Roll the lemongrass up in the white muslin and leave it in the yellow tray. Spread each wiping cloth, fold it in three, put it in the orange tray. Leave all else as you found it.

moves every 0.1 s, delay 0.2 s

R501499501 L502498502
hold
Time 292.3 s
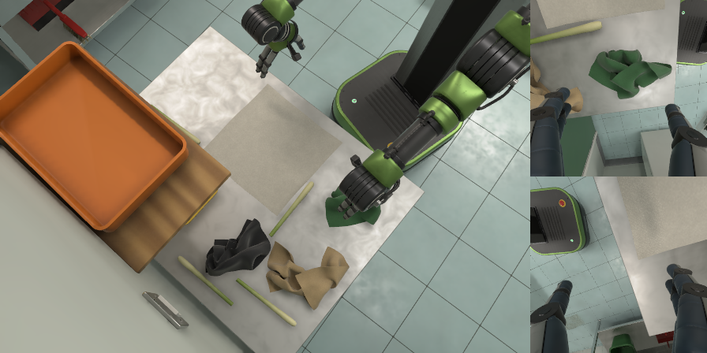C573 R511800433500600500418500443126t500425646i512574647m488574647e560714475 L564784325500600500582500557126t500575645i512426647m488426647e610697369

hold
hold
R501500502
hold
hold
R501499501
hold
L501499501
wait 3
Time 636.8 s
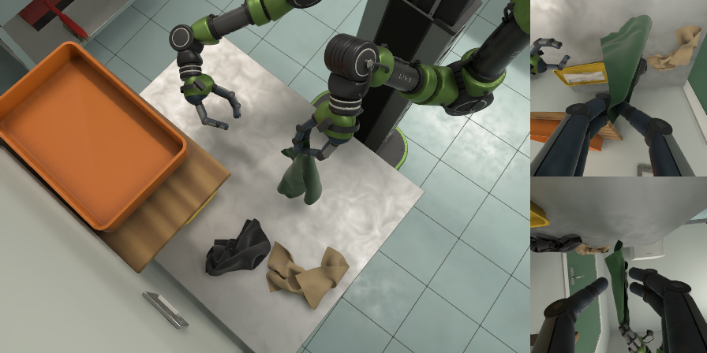C573 R475788380571534438566500575028t500477645i512522647m488522647e522730444 L520732337452586481549509413000t500503645i512496646m488495648e610730372

hold
hold
hold
hold
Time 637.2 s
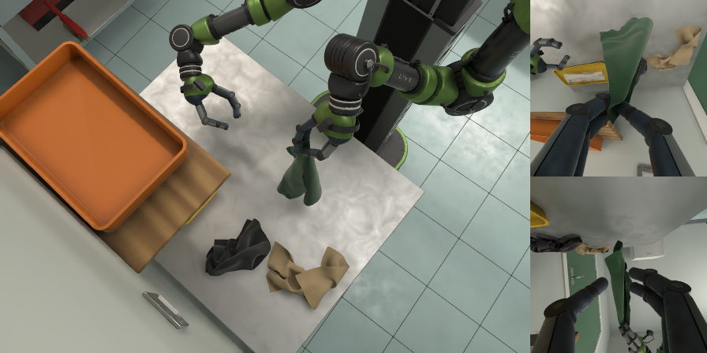C573 R475788380571534438566500575028t500477645i512522647m488522647e522730444 L520732337452586481549509413000t500503645i512496646m488495648e610730372

hold
hold
hold
hold
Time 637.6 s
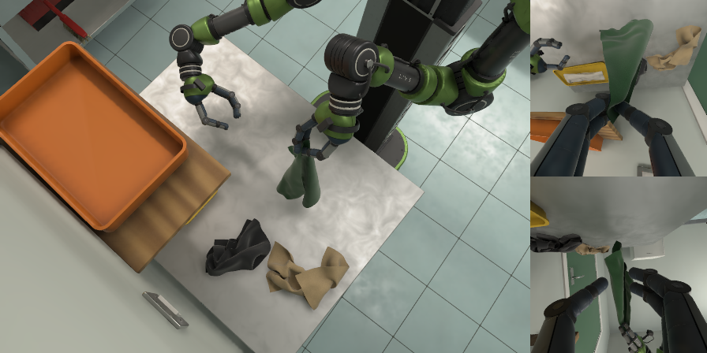C573 R475788380571534438566500575028t500477645i512522647m488522647e522730444 L520732337452586481549509413000t500503645i512496646m488495648e610730372

hold
hold
hold
hold
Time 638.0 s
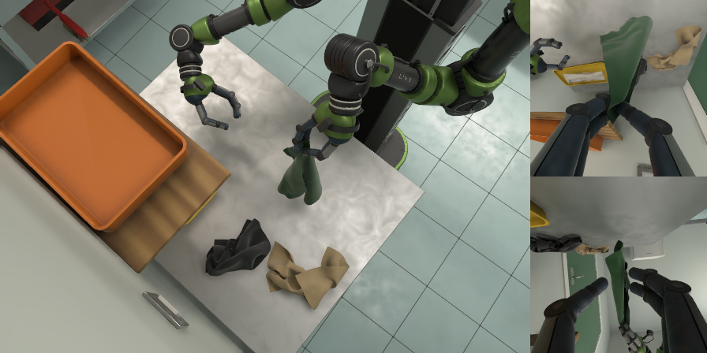C573 R475788380571534438566500575028t500477645i512522647m488522647e522730444 L520732337452586481549509413000t500503645i512496646m488495648e610730372

hold
hold
hold
hold
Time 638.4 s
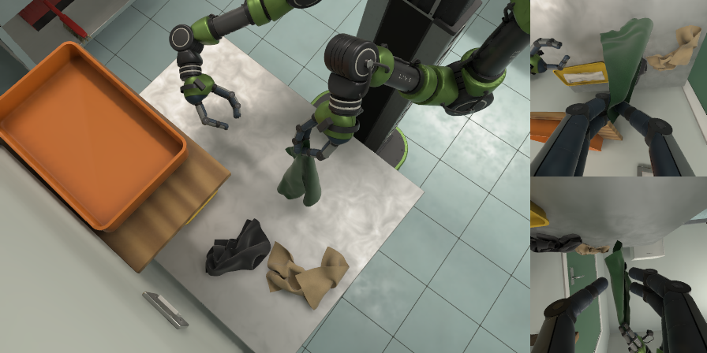C573 R475788380571534438566500575028t500477645i512522647m488522647e522730444 L520732337452586481549509413000t500503645i512496646m488495648e610730372

hold
hold
hold
hold
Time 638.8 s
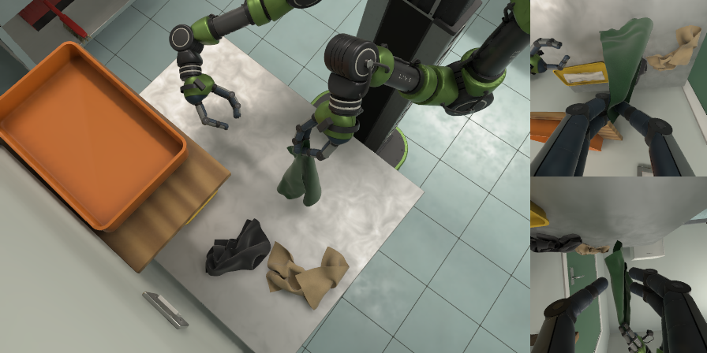C573 R475788380571534438566500575028t500477645i512522647m488522647e522730444 L520732337452586481549509413000t500503645i512496646m488495648e610730372

hold
hold
hold
hold
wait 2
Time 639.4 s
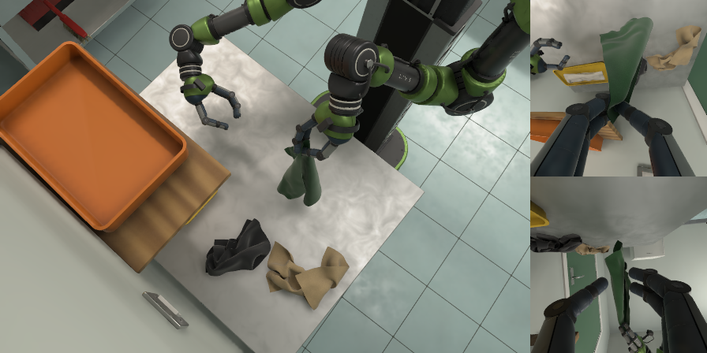C573 R475788380571534438566500575028t500477645i512522647m488522647e522730444 L520732337452586481549509413000t500503645i512496646m488495648e610730372

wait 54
R506498497499500499500t500502500i500498500m500498500
R512497494t500506498i500495499m500495499
R520495489498501497500t500503499i500498499m500498499
R527493486497501496500t500500501i500500501m500501500
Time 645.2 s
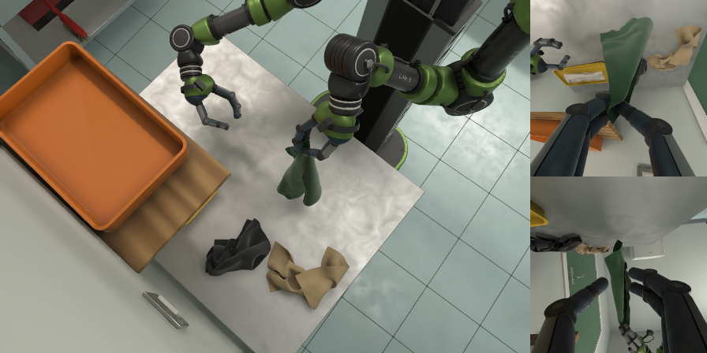C573 R476787379571533438566500575025t500479645i512520646m488520646e523730444 L520732337452586481549509413000t500503645i512496646m488495648e610730372

R530492484496501496500t500498501i500501500m500502500
R532492483496501496500m500501501
R531492483496501496500
R532492483496501495500
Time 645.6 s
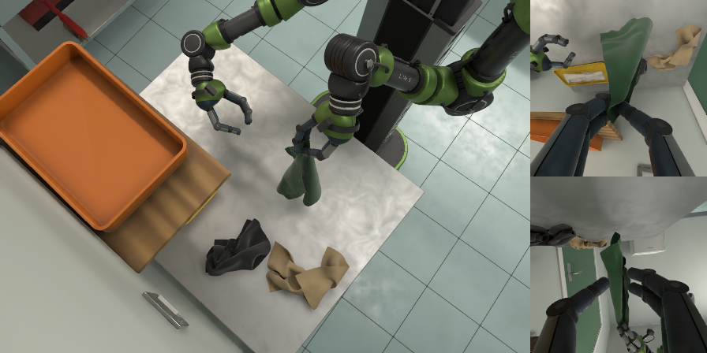C573 R485785373572528436567500574024t500479645i512520646m488521646e530730446 L520732337452586481549509413000t500503645i512496646m488495648e610730372

R531492483496501495500
R531492483495501495500
R532492484495501496500i500500501
R531492484496502496500
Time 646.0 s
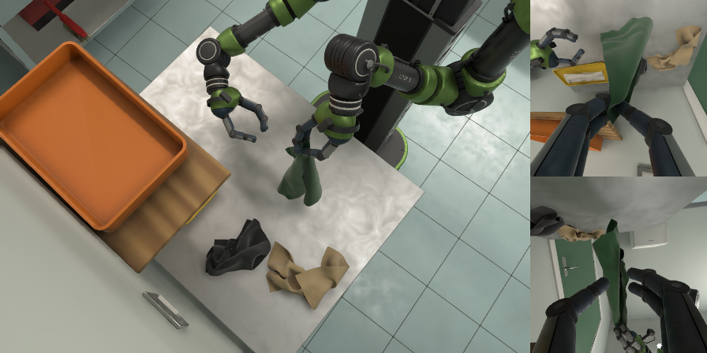C573 R496782367572521434567499574025t500479645i512520646m488520647e536729450 L520732337452586481549509413000t500503645i512496646m488495648e609730372

R526494487497502496500
R519495491
hold
R505498498499500500500
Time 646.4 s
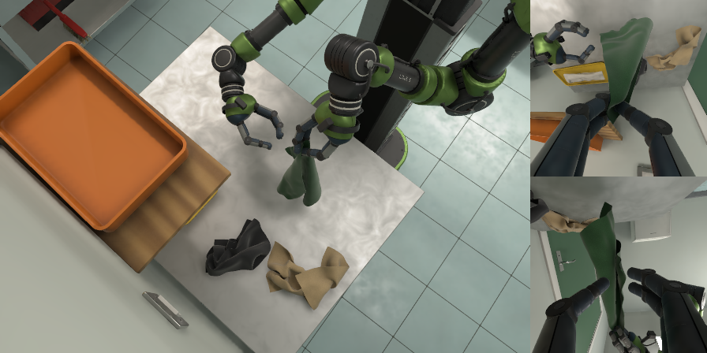C573 R505780362572515432569499573025t500479645i512520647m488520647e539728454 L520732337452586481549509413000t500503645i512496646m488495648e609730372

hold
hold
hold
hold
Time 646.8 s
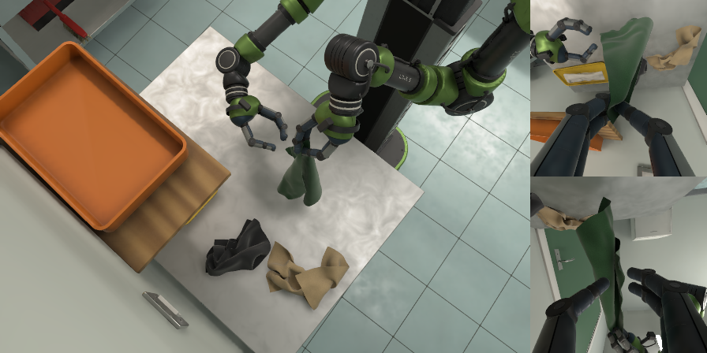C573 R506780361572514432569500573025t500479645i512520647m488520647e539728454 L520732337452586481549509413000t500503645i512496646m488495648e609730372

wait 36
R503500499
R505501497
R509502494
R512503492
R513503490
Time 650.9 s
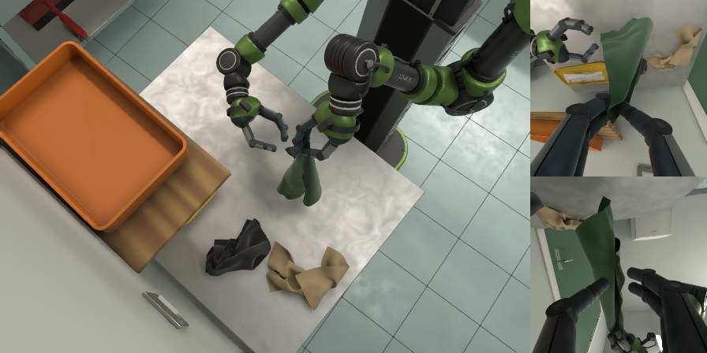C573 R507780360572514432569500573025t500479645i512520647m488520647e539728455 L520732337452586481549509413000t500503645i512496646m488495648e609730372

R513503490
R513503490
R513503490
R511502492
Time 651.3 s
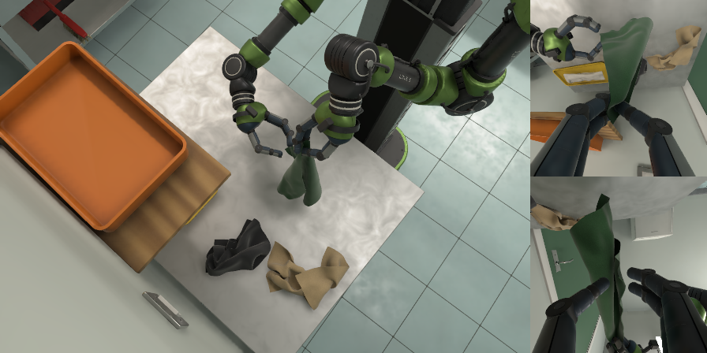C573 R511781356572514432568500573025t500479645i512520647m488520647e538728456 L520732337452586481549509413000t500503645i512496646m488495648e609730372

R508501494
R505501497
hold
hold
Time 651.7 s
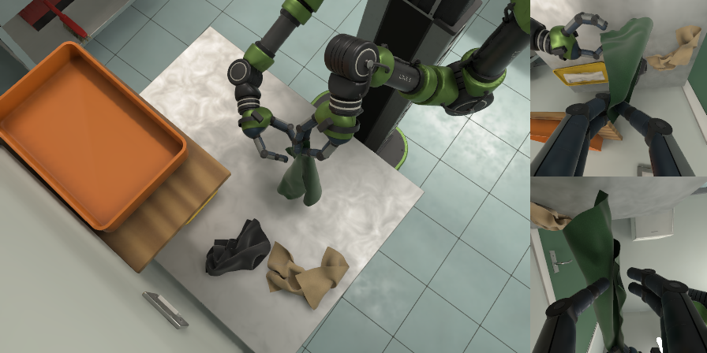C573 R514782353572514432568500573025t500479645i512520647m488520647e537728457 L520732337452586481549509413000t500503645i512496646m488495648e609730372

R501499501
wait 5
Rt500504500i500495500m500495500
Rt500505500i500494500m500494500
Ri500494500m500494500
